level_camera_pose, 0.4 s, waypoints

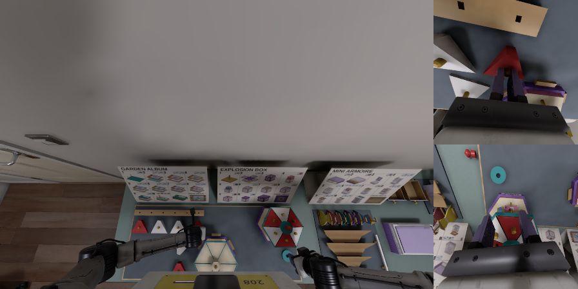R 337 781 -194, 0 100 0, -97 0 -25, 48. L -103 948 -119, 0 100 0, 100 0 -1, 10. Base. Head 0 69. Camera 995, 0 93 36, 100 0 0
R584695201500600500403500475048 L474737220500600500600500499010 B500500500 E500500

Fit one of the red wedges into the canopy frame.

L474732220500600500600500499000
